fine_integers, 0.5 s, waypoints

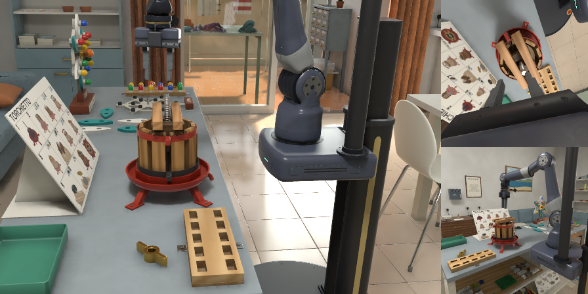R 490 136 325, 2 7 -100, -98 21 0, 46. Base. Camera 493 1378 587, -13 -93 -35, -99 13 2
48957,13585,32451,-19356,24059,645,4616,0,0,0

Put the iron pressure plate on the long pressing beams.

60891,-2479,30419,-11311,27060,1350,4616,0,-7,0
